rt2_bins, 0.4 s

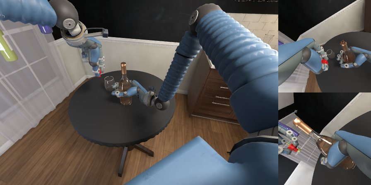R 710 -218 119, 45 88 -14, 89 -45 0, 19, tips 27 50 195, 37 107 197, 8 84 197, -22 96 193. L 714 -141 285, 2 2 -100, -91 42 -1, 18, tips 26 -55 197, 42 -98 199, 11 -100 199, -19 -69 90. Camera 98 -47 614, 67 -38 -64, -50 -87 0

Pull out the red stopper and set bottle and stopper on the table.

0 128 128 126 128 129 128 248 128 128 128 128 128 128 128 128 128 128 129 128 129 140 57 126 130 128 249 128 128 128 128 128 128 128 128 128 128 128 128
